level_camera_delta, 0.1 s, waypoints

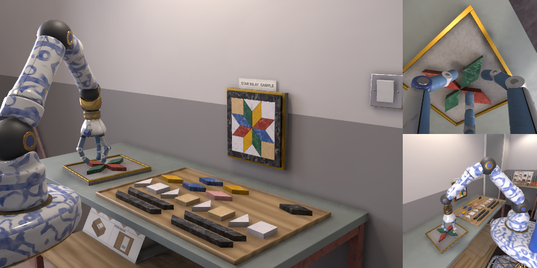R -398 428 1552, 1 100 0, -87 1 49, 48, tips 0 -33 147, 28 16 146, -27 15 146. Base. Camera 491, -1 22 98, 100 2 0

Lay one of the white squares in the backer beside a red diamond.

R566492435500499500526t500488500i511507500m488507500 B500501500
